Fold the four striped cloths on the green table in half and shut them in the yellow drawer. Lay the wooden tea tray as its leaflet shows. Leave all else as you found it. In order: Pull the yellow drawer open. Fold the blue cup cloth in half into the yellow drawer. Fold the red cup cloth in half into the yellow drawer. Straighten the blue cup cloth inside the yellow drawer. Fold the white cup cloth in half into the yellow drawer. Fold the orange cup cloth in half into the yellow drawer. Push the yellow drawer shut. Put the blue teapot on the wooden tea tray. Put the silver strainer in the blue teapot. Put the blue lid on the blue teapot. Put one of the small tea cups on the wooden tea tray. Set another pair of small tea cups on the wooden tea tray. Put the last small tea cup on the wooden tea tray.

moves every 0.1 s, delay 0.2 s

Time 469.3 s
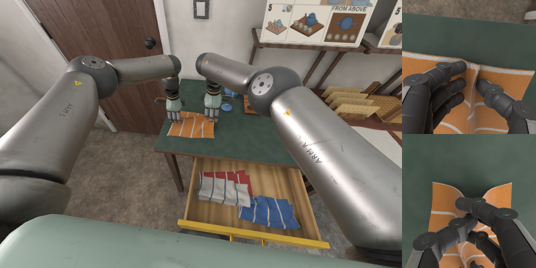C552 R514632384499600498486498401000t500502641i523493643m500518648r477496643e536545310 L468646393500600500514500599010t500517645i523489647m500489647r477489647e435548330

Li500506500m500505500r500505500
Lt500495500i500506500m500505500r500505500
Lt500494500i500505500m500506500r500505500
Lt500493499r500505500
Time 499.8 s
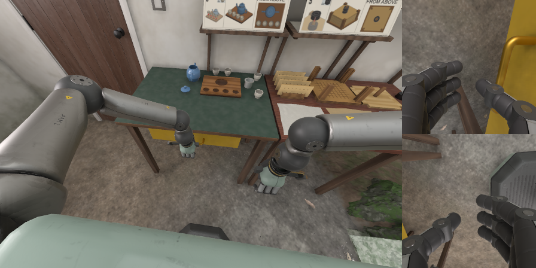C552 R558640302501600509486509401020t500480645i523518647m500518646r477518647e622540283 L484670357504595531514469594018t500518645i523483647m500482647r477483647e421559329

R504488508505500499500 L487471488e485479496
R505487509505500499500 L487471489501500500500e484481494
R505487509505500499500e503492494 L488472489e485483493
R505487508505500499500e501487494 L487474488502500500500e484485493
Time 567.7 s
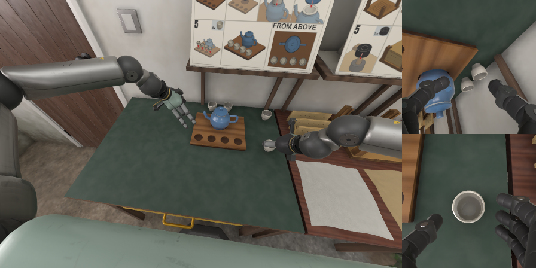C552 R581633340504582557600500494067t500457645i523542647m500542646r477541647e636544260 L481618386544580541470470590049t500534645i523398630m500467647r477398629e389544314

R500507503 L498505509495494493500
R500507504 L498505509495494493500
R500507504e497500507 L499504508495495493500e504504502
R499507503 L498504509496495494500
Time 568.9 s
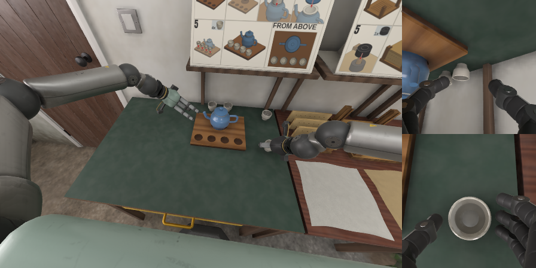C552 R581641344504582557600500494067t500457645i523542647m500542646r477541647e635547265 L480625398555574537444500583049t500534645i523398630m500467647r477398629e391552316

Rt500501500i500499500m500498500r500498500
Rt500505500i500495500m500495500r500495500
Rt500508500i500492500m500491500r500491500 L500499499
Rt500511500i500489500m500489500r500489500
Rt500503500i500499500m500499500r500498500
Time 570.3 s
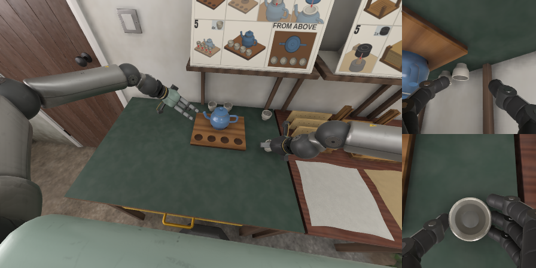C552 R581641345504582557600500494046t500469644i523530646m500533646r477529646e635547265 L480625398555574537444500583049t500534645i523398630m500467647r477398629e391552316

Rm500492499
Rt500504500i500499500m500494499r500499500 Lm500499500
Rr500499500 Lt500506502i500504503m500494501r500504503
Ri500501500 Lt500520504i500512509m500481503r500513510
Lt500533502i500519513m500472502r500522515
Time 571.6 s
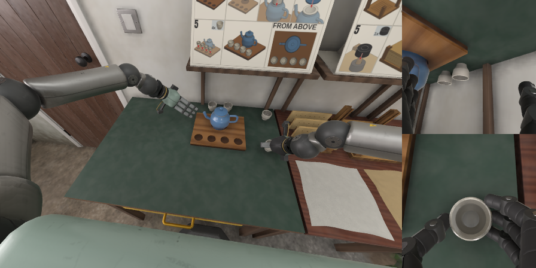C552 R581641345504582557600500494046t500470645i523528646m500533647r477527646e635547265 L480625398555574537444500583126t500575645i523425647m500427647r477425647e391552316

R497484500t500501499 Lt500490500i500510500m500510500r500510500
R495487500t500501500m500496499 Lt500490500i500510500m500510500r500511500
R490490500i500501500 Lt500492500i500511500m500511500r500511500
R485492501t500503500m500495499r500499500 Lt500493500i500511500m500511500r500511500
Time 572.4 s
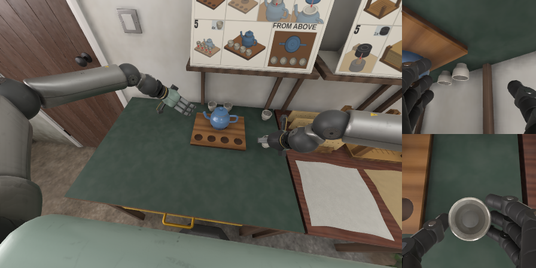C552 R573633346504582557600500494046t500468645i523528646m500532646r477528646e629542273 L480625398555574537444500583092t500558646i523449647m500449647r477449647e391552316

R471497502t500503500i500501500m500496500 Lt500491499i500504500m500504500r500504500
R473499502t500502500r500501500 Lt500490500i500503500m500503500r500503500
R473499503t500501500 Lt500501500i500500499m500501500r500501500
R473499504i500501500 Lt500498500i500503500m500503500r500503500
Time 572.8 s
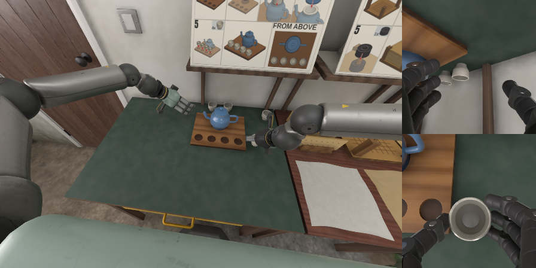C552 R562632347504582557600500494046t500469645i523528646m500533647r477527646e622539283 L480625398555574537444500583078t500552645i523456647m500456647r477456647e391552316

R472499504m500496499 Lt500501500i500501500m500501500r500501500
R472500504 Lt500496500
R472500504e471496520 Lt500495500i500501500
R473499504t500503499e472498518
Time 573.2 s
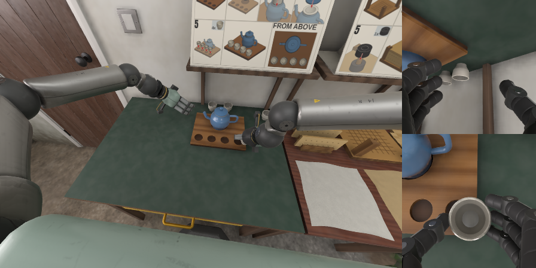C552 R550632349504582557600500494047t500468645i523529646m500533647r477528646e612539293 L480625398555574537444500583073t500549645i523458647m500458647r477458647e391552316

R473499505500501500500m500496499e471499517 Lt500496500
R474500504t500504499r500499500e473502515 Lt500498500i500502500m500502500r500502500
R475499504i500499500m500495499e474501513 Lt500499500i500501500m500501500r500501500
R476499504t500505499 Lt500499500
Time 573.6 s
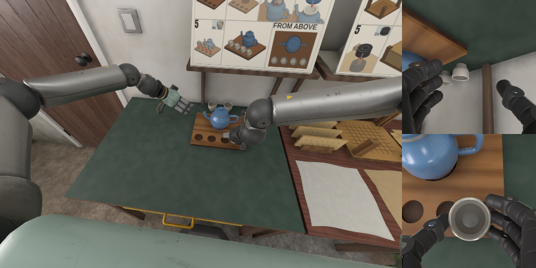C552 R538632352504582557600500493046t500468645i523529646m500532647r477528646e599538301 L480625398555574537444500583068t500545645i523459647m500458647r477458647e391552316

R476499505m500494499 Li500499500
R478500504t500504499
R480501503m500495500
R480501503t500503500
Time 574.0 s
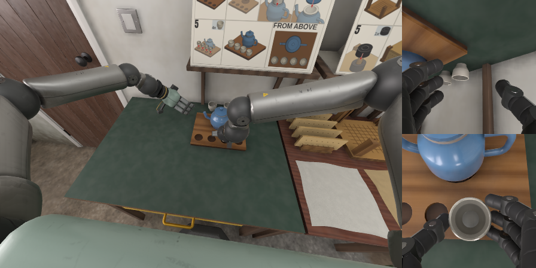C552 R527632355504582557600500493046t500469645i523528646m500532646r477528646e588538307 L480625398555574537444500583067t500544645i523460647m500459647r477459647e391552316

R481502503m500496500
R483503503t500502500
R485503503i500501500r500501500
R487502503
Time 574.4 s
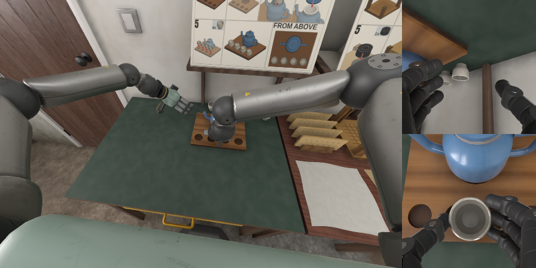C552 R518633357505582557600500493046t500469645i523528646m500533647r477528646e579540310 L480625398555574537444500583066t500543645i523459647m500459647r477459647e391552316

R493501501t500501499
R498500499
Rm500497499
Rt500504500m500495499r500499500
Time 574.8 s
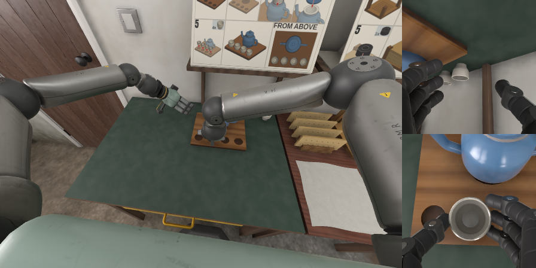C552 R513635358505582557600499493046t500469645i523529646m500533647r477528646e574541311 L480625398555574537444500583066t500543645i523459647m500459647r477459647e392552315

Rt500507499i500498500m500494499r500498500
Rt500509499i500497500m500493499r500497500
R502499499t500508499 L502499499
Rt500505499i500499500m500494499r500499500
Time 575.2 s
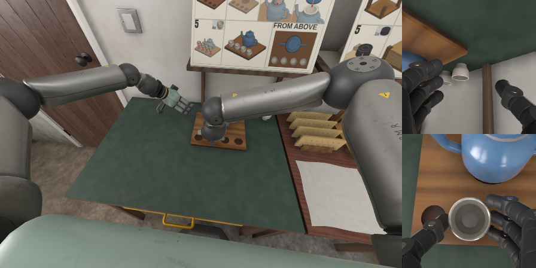C552 R513635358504582557600500493046t500469645i523528646m500532647r477527646e574541311 L480625398555574537444500583066t500543645i523459647m500459647r477459647e391552316

Rt500503499i500501500m500495499 L502499498
Rt500502499r500501500
Rt500502500i500502500
Rt500502500m500496499
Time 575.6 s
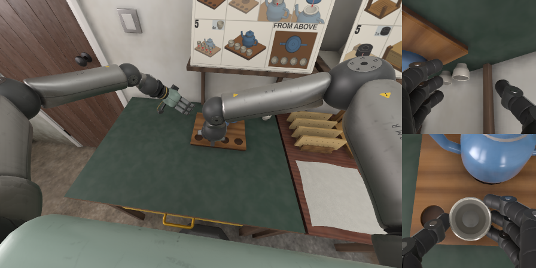C552 R513635358504582557600500493046t500469645i523527646m500533647r477527646e574541311 L481625398555574537444500583066t500543645i523459647m500459647r477459647e392552316

R501500499t500501500
R501501499i500501500r500501500
R501502499
R501502499
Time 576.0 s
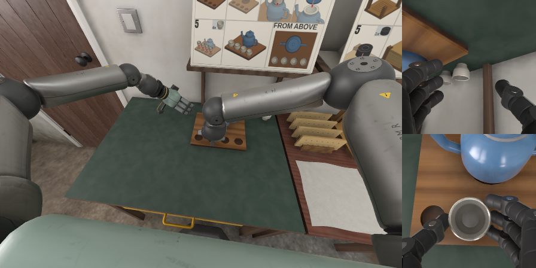C552 R513635358504582557600500493046t500468645i523529646m500532647r477528646e574541311 L481625398555574537444500583066t500543645i523459647m500459647r477459647e392552316

R501502499t500503499m500496499r500499500
R500502499t500504499i500499500m500495499
R500502499t500505499
R500501498
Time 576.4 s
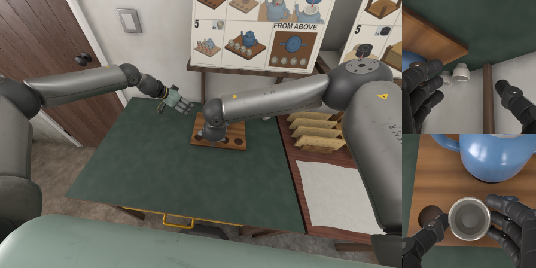C552 R513636358505582557600499493046t500468645i523529646m500532646r477528646e574542311 L481625398555574537444500583066t500543645i523459647m500459647r477459647e392552316

R501501498
R501502498
R501502499t500503500m500496500
R500502499
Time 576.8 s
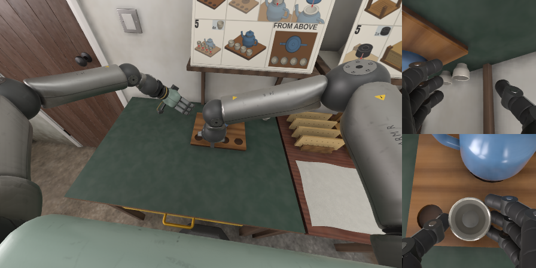C552 R513638358504582557600499493046t500469645i523528646m500532646r477527646e574543311 L481625398555574537444500583066t500543645i523459647m500459647r477459647e392552316

Rt500502500i500501500r500501500
R501499499
hold
hold
hold
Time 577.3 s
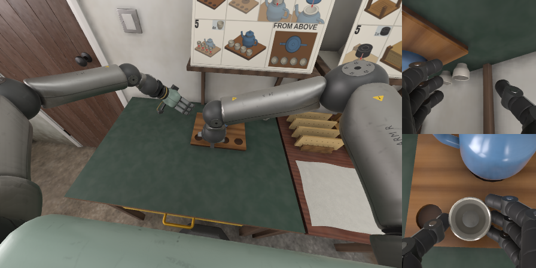C552 R513638358504582557600500493048t500468645i523529646m500534647r477528646e574543311 L481625398555574537444500583066t500543645i523459647m500459647r477459647e392552316

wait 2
Rm500497499
Rt500501500m500499500
Rt500499500m500501500
Ri500501500r500501500
Rt500499500m500501500
Rt500499500i500502500m500501500r500502500
Rt500497500i500503500m500502500r500503500
Rt500494500i500506500m500505500r500507500
Rt500491500i500509500m500508500r500510500
Rt500491500i500509500r500510500
Rt500494500
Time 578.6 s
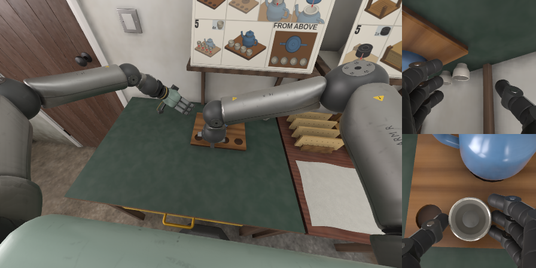C552 R513638358504582557600500493054t500465645i523533646m500536647r477533646e574543311 L481625398555574537444500583066t500543645i523459647m500459647r477459647e392552316

Rm500501500
hold
hold
R500493493
R499486488
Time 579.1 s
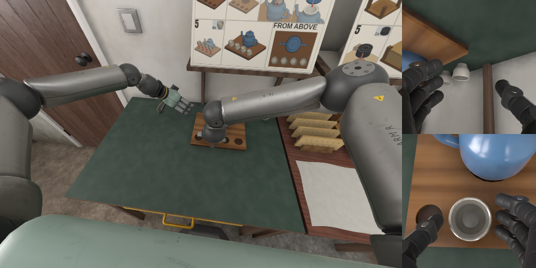C552 R513638358504582557600500493066t500458645i523540646m500542647r477541646e574543311 L481625398555574537444500583066t500543645i523459647m500459647r477459647e392552316

R500483487
R501484489e498484498
R504486493501500500500e499481497
R508487497e503482496
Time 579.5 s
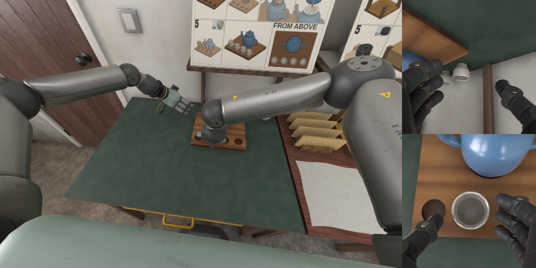C552 R513634355504582557600500493066t500458645i523540646m500542647r477541646e574540311 L481625398555574537444500583066t500543645i523459647m500459647r477459647e392552316

R515489497501500500500
R522489497502500500500
R527491496502499500500
R530493496502499500500
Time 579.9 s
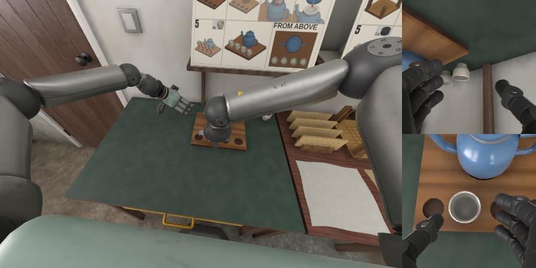C552 R516628353504581558600500493066t500458645i523540646m500542647r477541646e576533309 L481625398555574537444500583066t500543645i523459647m500459647r477459647e392552316

R529495497
R528497498501500500500
R528497500501499500500e536506486
R530498501501499500500 L501499500
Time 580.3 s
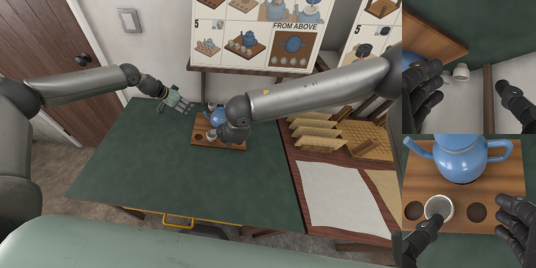C552 R528625352504580560600500494066t500458645i523540646m500542647r477541646e588531305 L481625398555574537444500583066t500543645i523459647m500459647r477459647e391552316

R532498502501500500500 L503499503
R532498503502499500500 L506500506500499500500
R532498505 L507500508500498500500
R532499506 L508500509500498500500
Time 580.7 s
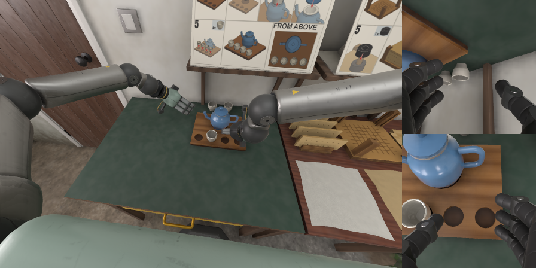C552 R540625352503579562600500495066t500458645i523540646m500542647r477541646e602533298 L481625398555574537444500583066t500543645i523459647m500459647r477459647e392552316

R531498507501500500500 L508501510500498501500
R530499507502499500500 L509501510500498501500
R529499508 L510501510500498500500
R527499509501499500500 L511502510500498500500
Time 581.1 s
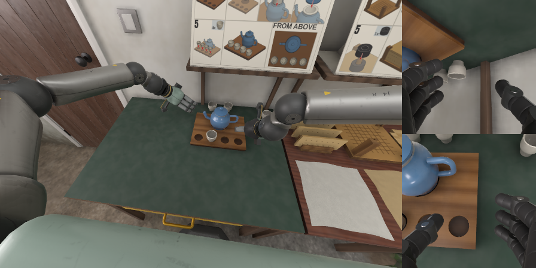C552 R554624355502578563600500496066t500458645i523541646m500542647r477541646e616535288 L484625403554575539442500581066t500543645i523459647m500459647r477459647e397553319

R524499510 L512502510500498500500
R523500511501500500500e511503487 L512502509500497500500
R522501512e509504489 L512502507500497500500
R521501514501500500500e508505490 L512502505500498501500
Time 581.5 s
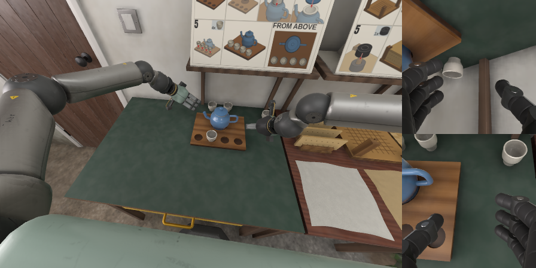C552 R566624359502577564600500498066t500458645i523541646m500542647r477541646e625538279 L489627408553575540440500580066t500543645i523459647m500459647r477459647e403554323

R520502515501499500500e506505493 L513502504
R520502516e504504495 L514502504500499500500
R518503517501500500500e501503499 L514503503
R517503518 L514504502
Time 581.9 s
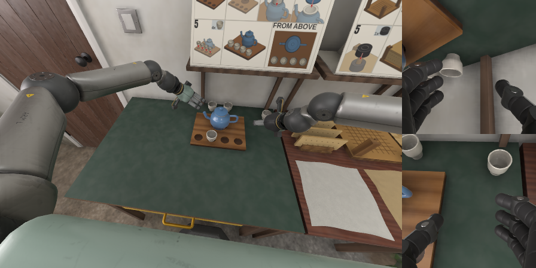C552 R575625365501576565600500498066t500458645i523541646m500542647r477541646e628539274 L494628411551576541437500578066t500543645i523459647m500459647r477459647e409555325

R516503519501500500500 L514503501
R515503518 L514503500
R514503518501499500500 L513503500
R512504518 L513503500
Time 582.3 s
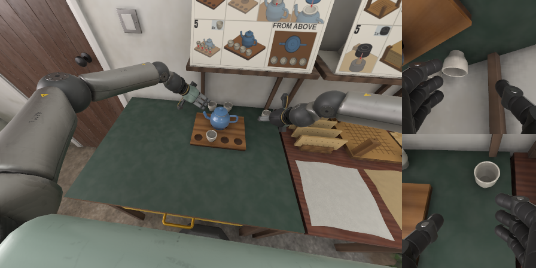C552 R584627373501575566600500498066t500458645i523541646m500542647r477541646e629541274 L501630412551576541437500578066t500543645i523459647m500459647r477459647e415556327

R511504517501500500500 L512503499
R510503517 L512503499
R509503516501500500500 L511502498
R508502514 L510502498
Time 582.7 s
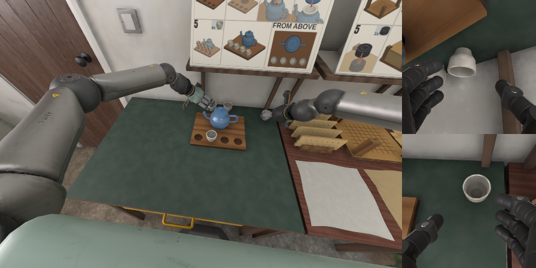C552 R589629382500575566600500499066t500458645i523541646m500542647r477541646e627543276 L507632412551576541437500578066t500543645i523459647m500459647r477459647e420557328

R504501508 L505501498
hold
hold
hold
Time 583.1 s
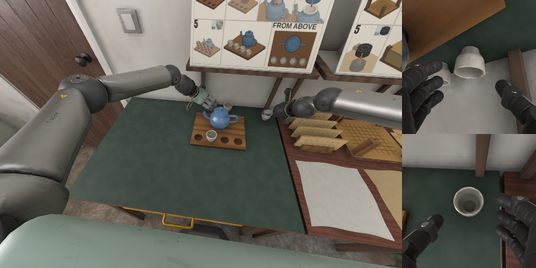C552 R593631388500574567600500499066t500458645i523541646m500542647r477541646e625544279 L511633412551576541437500578066t500543645i523459647m500459647r477459647e423558329

hold
hold
L498499499
R498499499 L498499499
hold
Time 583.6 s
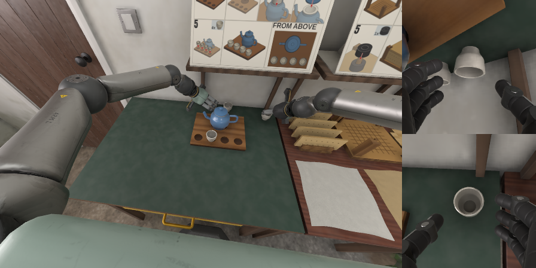C552 R593631388500574567600500499066t500458645i523541646m500542647r477541646e625544279 L511633412551576541437500577066t500543645i523459647m500459647r477459647e423558329

hold
hold
R500499500m500499499r500499500 L500500500i500501500
R499501501 L500502500t500496500i500502500m500502500r500502500
R499503502m500499500 L501503500t500499500i500501500m500501500r500501500
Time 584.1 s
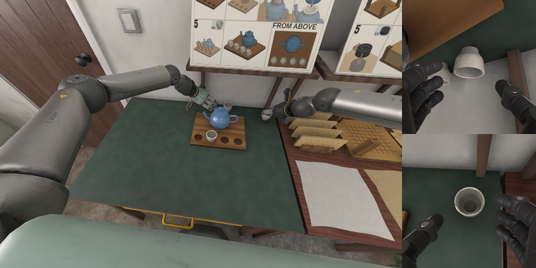C552 R593631388500574567600500499066t500458645i523541646m500542647r477541646e625544279 L511633412551576541437500577066t500543645i523459647m500459647r477459647e423558329

R499504503 L502503501
R499503503 L503502501m500499500r500499500
R499503503 L502502501
R500503503 L501502501
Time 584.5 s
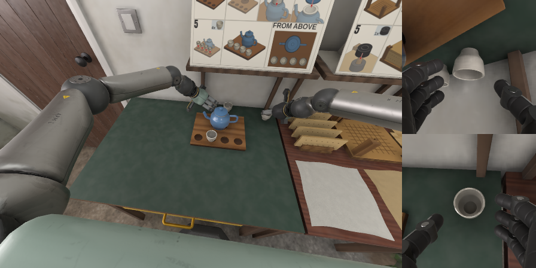C552 R593632389500574567600500499065t500458645i523541646m500541646r477540646e625545280 L511634413551576541437500577064t500542645i523460647m500460647r477460647e425559329

R500503503 L501503500
R499503503 L502503500
R499503503 L502503501
R499503503 L502503501
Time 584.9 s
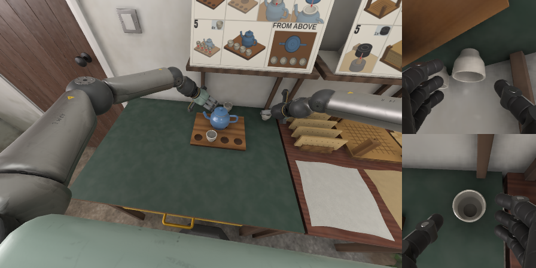C552 R593634391500574567600500499065t500458645i523541646m500540647r477540646e624546281 L512636413551576541437500578065t500542645i523460647m500459647r477459647e427560329

R499503502 L502503500
R499502502 L501502500
R500503503 L501502501
R499503503 L502503501501500500500
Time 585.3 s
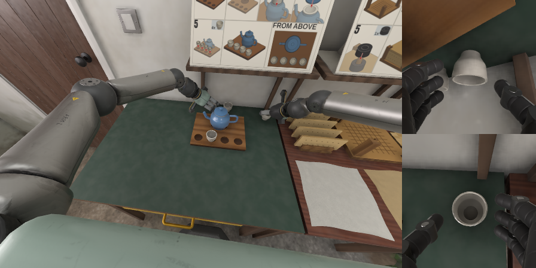C552 R593636392500574567600500499065t500458645i523541646m500540647r477540646e622547283 L514638414551576541437500578065t500542645i523460647m500459647r477459647e429561329

R499503503 L502503501
R499503503 L501502501
R499503502 L501502501
R499503502 L502502500
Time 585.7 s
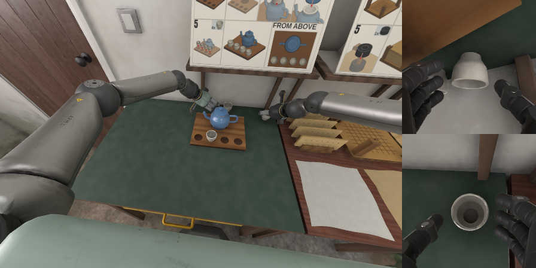C552 R593638394500574567600500499065t500458645i523541646m500540647r477540646e621548284 L515639415551575542437500578065t500542645i523460647m500459647r477459647e431562329

R499503503 L502502500
R499502502 L501502500
hold
hold
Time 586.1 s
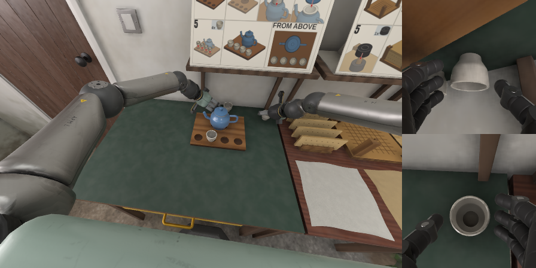C552 R593640396500574567600500499065t500458645i523541646m500540647r477540646e620550286 L516641416551575542437500577065t500542645i523460647m500459647r477459647e432563329

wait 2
Rt500502500i500498500m500498500r500498500 Lt500499500i500502500m500502500r500502500
Rt500505500i500495500m500495500r500495500 Lt500495500i500505500m500505500r500505500
Rt500508500i500491500m500491500r500491500 Lt500492500i500509500m500509500r500509500
Rt500511500i500489500m500489500r500489500 Lt500489500i500511500m500511500r500511500
Rt500503499i500499500m500499500r500499500 Lt500497499i500502499m500502499r500502499
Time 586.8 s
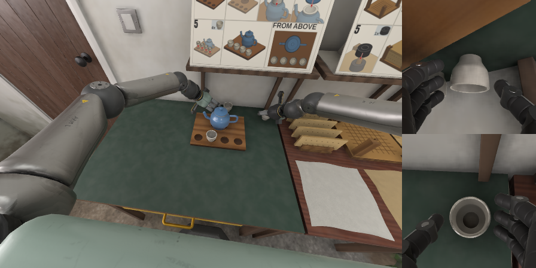C552 R593640396500574567600500499062t500459645i523539646m500539647r477539646e620550286 L516641416551575542437500577063t500541645i523461647m500461647r477461647e433564329

Rt500506499i500498500m500498500r500498500 Lt500493498i500504499m500504499r500504499
Rt500507498i500498499m500497499r500498499 Lt500490498i500504499m500505499r500504499
Rt500510498i500495499m500494499r500495499
Rm500493499 Li500504500
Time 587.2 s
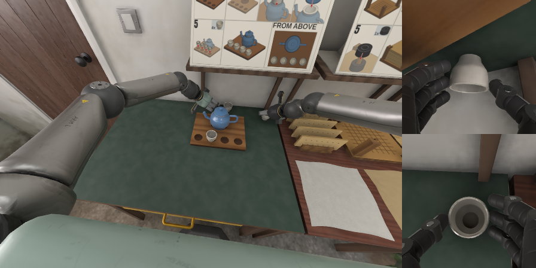C552 R593640396500574567600500499050t500466645i523533646m500533647r477533647e620550286 L516641416551575542437500577049t500534645i523469646m500467646r477468646e433564329

Ri500496500m500492499r500496500 Li500503500m500509499r500503500
Ri500497500m500491499r500497500 Li500503500m500511499r500503500
Lt500493499i500503500m500511498
Rt500507499i500498500m500490498r500497500 Lm500511498r500502500
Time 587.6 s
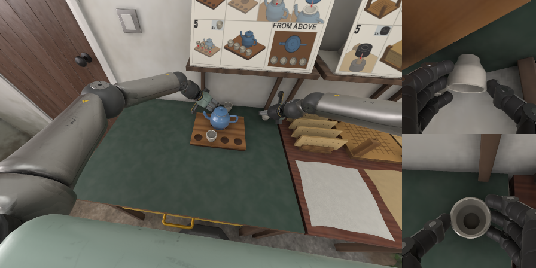C552 R593640396500574567600500499046t500470644i523528646m500534647r477528646e620550286 L516641416551575542437500578046t500530644i523473646m500466647r477472646e433564329

hold
R499494498 L497495497
R499489496 L495491496
R499487494500499499500 L493488495
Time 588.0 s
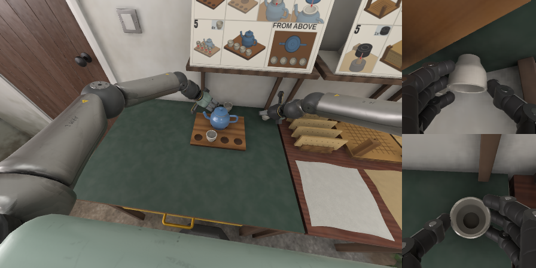C552 R593640396500574567600500499046t500469644i523526646m500533647r477527646e620550286 L516641416551575542437500578046t500531645i523474646m500467647r477475646e433564329

R499489492 L491489494i500501500m500509499
R498491491500498500500 L490490494t500493499
R497493490 L489491494t500494499r500499500e491493500
R495494488500497500500 L487491494e489492499
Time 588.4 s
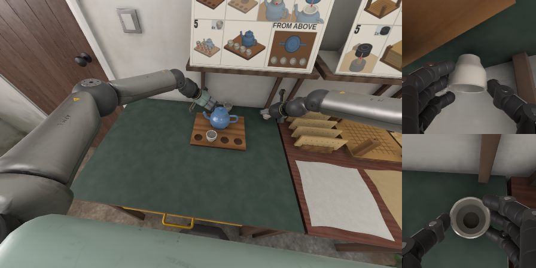C552 R592635393500574567600500500046t500469645i523525646m500533647r477526646e622547283 L513637414551575542437499578046t500531645i523474646m500467647r477475646e427561329

R493494486500496500500 L485492494t500495499m500508499
R491494484500496500500 L484494495i500501500
R490495482500496500500 L483496495
R490496482500496500500e504494494 L481497496500501500500m500509498
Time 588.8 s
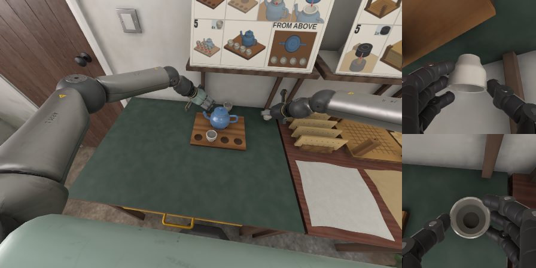C552 R590633389497574567600500504046t500469645i523525646m500533647r477526646e624546280 L508634412551575542437499577046t500531645i523474646m500467647r477475646e421558328

R490497482500496500500e504495494 L480498497500502500500
R489497483500496500500 L479498498500502500500
R488498484500496500500 L479498498500502500500
R488498484500496500500 L480498496
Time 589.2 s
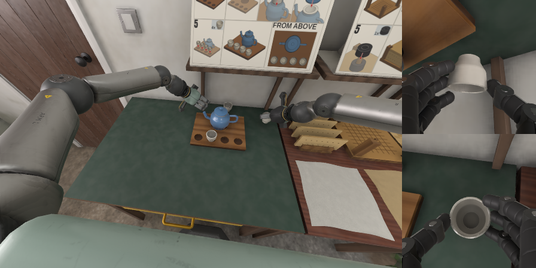C552 R586632382493574567599500510046t500469645i523525646m500533647r477526646e627544276 L501633411551575541438499578046t500531645i523474647m500467647r477474646e415557327

R487498483500495500500 L481499495500502500500m500509498
R486498483500495500500 L484498492500504500500
R486498483500495500500 L485498489500506500500
R485499483500495500500 L485498486500507500500t500494499
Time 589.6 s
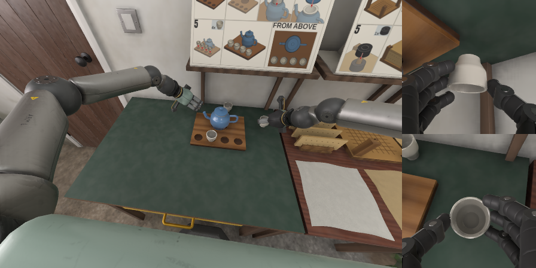C552 R581632375489574566599500517046t500469645i523525646m500533647r477526646e630544273 L492633410552575540440499580046t500531645i523474647m500467647r477474646e408557324

R484499484500495500500 L486498483499508500500
R484499484500494500500 L486498481499508500500i500501499
R483498484500494500500 L487499479500508500500
R482498484500495500500 L489499477500508500500
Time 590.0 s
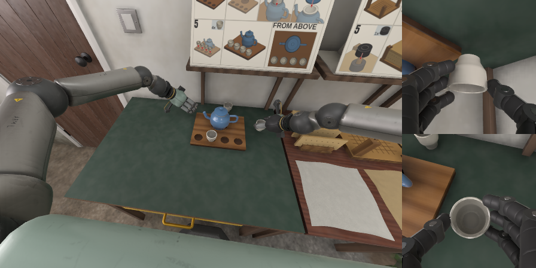C552 R574631368484574565597500524046t500469645i523525646m500533647r477526646e631544270 L486632405556576534448500586046t500531645i523474647m500467647r477474646e401556321

R482499485500495500500 L491498477500507499500
R482499486499495500500 L494498478500507499500t500492498i500501500m500510498r500501500
R482499488500495501500 L496499480500507500500e492497496
R482499490500495501500e497498505 L499499480500507500500t500491498i500502500e494495496
